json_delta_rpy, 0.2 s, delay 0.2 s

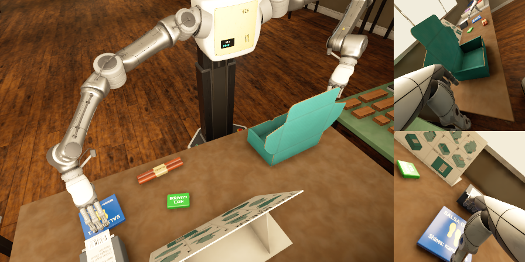R 566 -778 852, 4 0 -100, 98 20 4, 104, tips 6 -32 119, 25 134 120, 7 135 121, -11 134 117. L 494 286 937, 0 0 -100, -57 82 0, 59, tips 10 0 134, 16 -103 135, 7 -47 80, -11 -44 72. Base. Camera 1080 -537 1595, -68 21 -70, 37 93 -8

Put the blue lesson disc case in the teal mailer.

{"right": {"position": {"x": 0.3, "y": -0.6, "z": -13.8}}}
